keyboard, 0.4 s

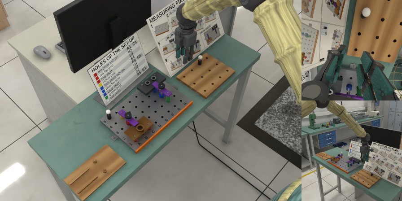R 121 1075 1080, 0 100 0, 64 0 -77, 34. Camera 1212, -2 79 61, 100 3 0

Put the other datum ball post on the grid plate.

> d66 f15 w50 q5
